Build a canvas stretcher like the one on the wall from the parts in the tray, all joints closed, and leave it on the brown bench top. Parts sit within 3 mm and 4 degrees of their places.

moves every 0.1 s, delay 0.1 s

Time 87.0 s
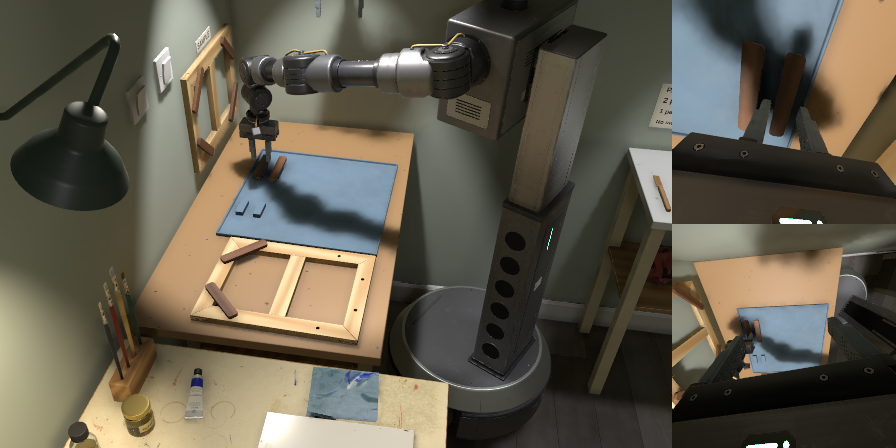C537 R503672732500600500600500498110e571602727 L443770691500600500402500519036e480678649

L500515500
L499514500500500500500
L500509500
L501505500500500500464
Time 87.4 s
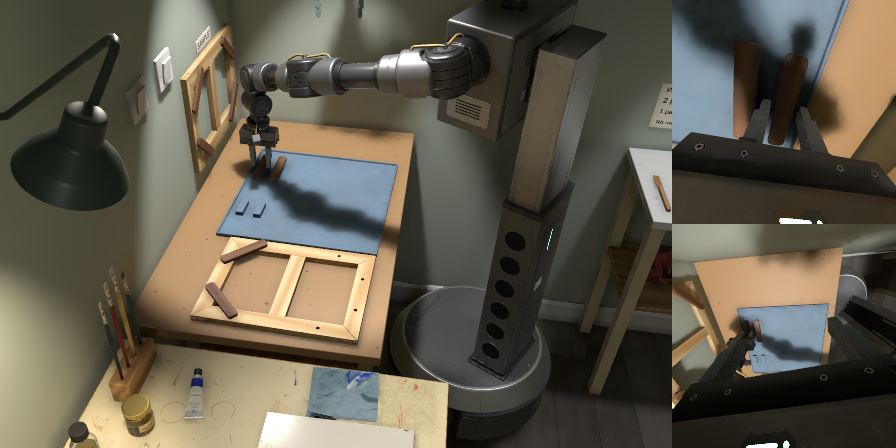C537 R503672732500600500600500498110e571602727 L442776691500600500402500520036e482682652

hold
L500501500
hold
L500500500
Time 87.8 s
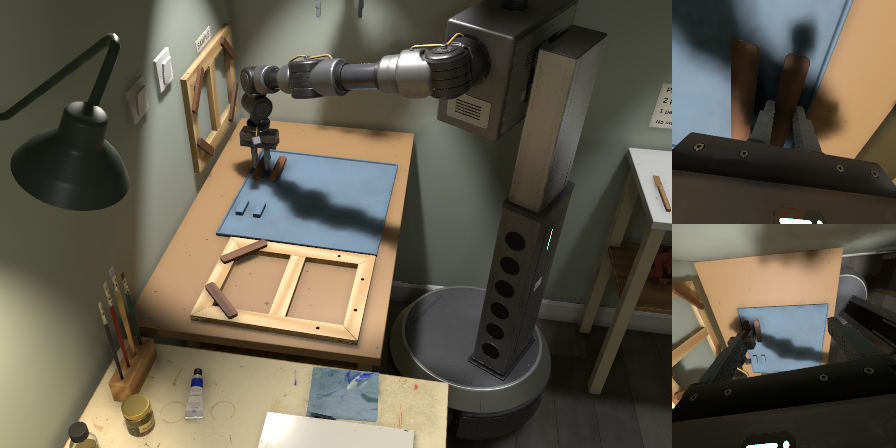C537 R503672732500600500600500498110e571602727 L442777691500600500402500520025e483683652

L500497500
L500493500
L500485499
L502478497
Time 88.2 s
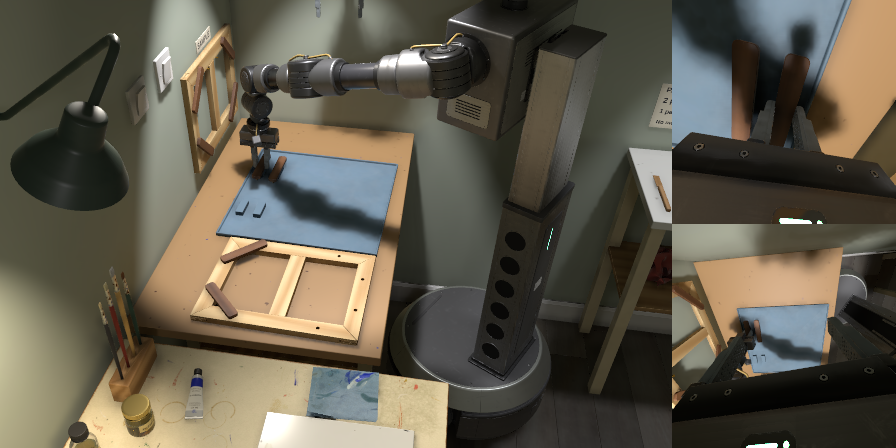C537 R503672732500600500600500498110e571602727 L442775691500600500402500520025e481681650

L507478489500498500500
L513482479500496499500e481487457
L520489465500493499500e481492444
L525495454500491500500e483493437
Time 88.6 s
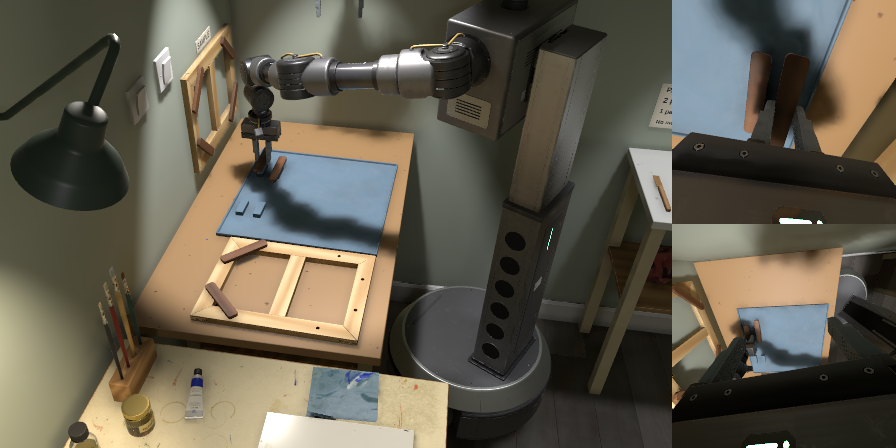C537 R503672733500600500600500498110e571602728 L446766684500600500401500516025e473675632

L529499448500490500500e488493437
L533500445500489499500
L534500445500489498500
L533501444500489499500
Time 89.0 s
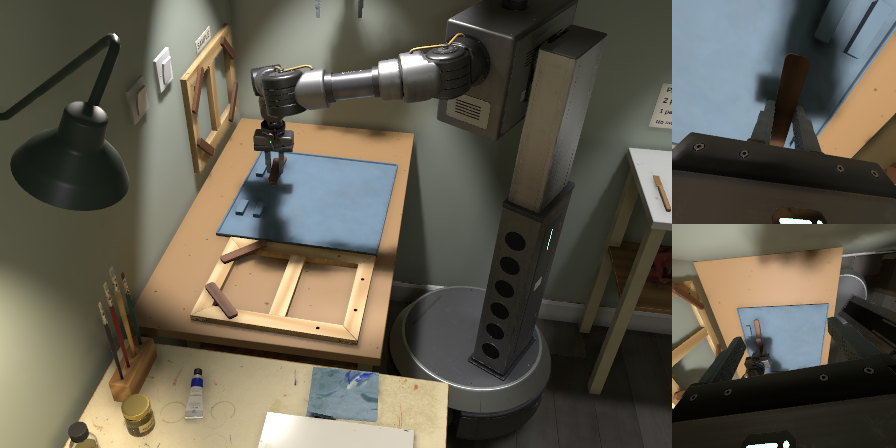C537 R503672732500600500600500498110e571602727 L459766662499600501400499500025e470674604

L532501444500489499500
L532501444500489499500
L533500444499489499500e513495447
L533500445499490499500e515491450
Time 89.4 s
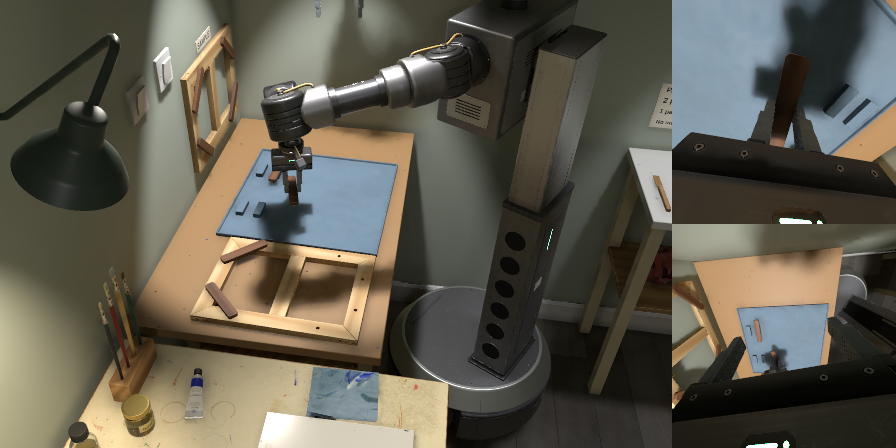C537 R503672732500600500600500498110e571602728 L473766638499600501401500484025e475673580

L532500446500490499500
L532501446500489499500
L533502444500489500500
L533504444500489500500
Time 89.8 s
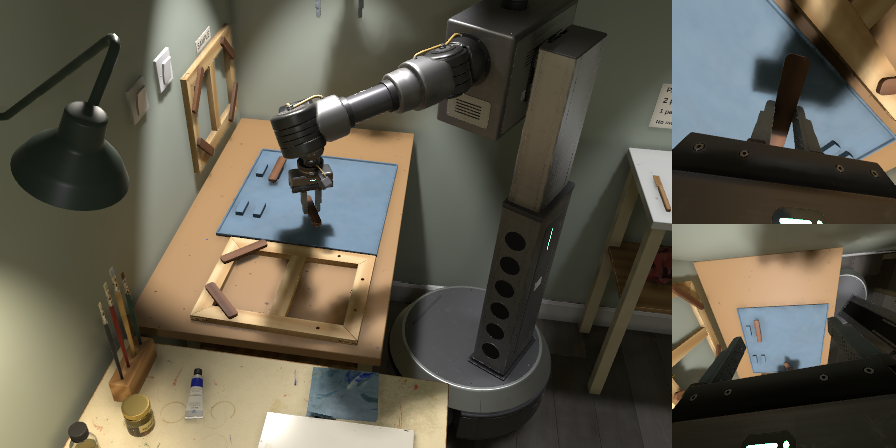C537 R503672732500600500600500498110e571602728 L487766614500600500405500468025e485670557

L532507445500489499500
L531509446500490499500
L531510448500490500500
L529510452500490500500
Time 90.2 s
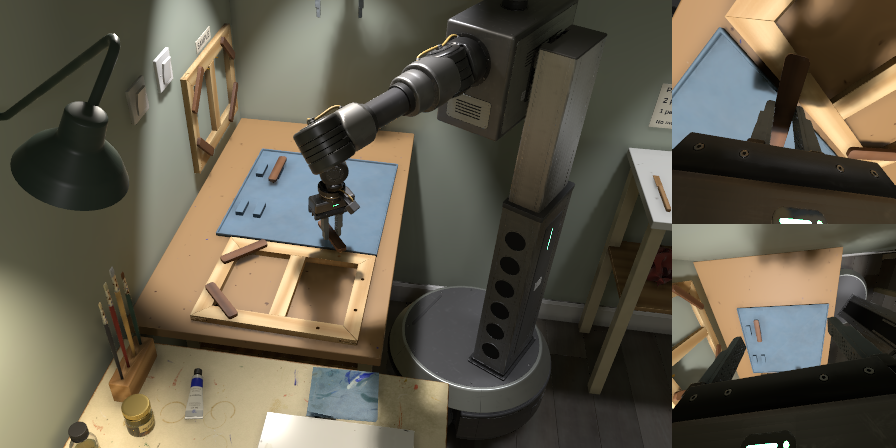C537 R503672732500600500600500498110e571602728 L501769591500600500411500454025e500663539

L522508462500493500500
L514506474500495500500
L507503487
L502501496
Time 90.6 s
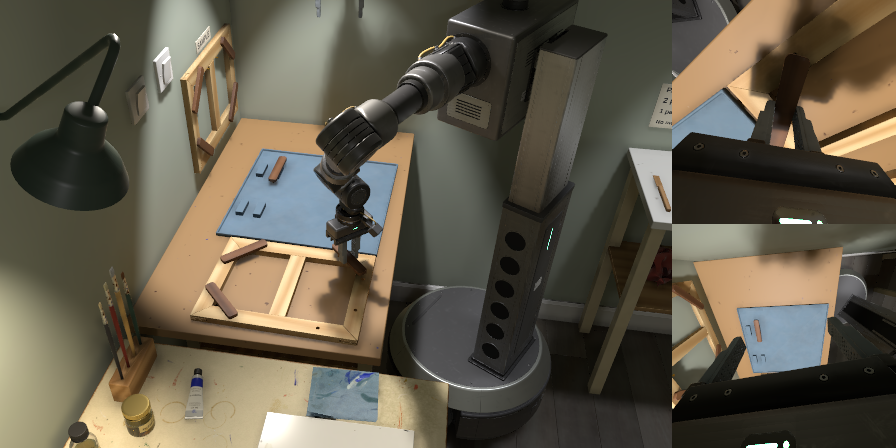C537 R503672732500600500600500498110e571602728 L510773576500600500417500445025e507657532

hold
L501500500
L501500500
hold
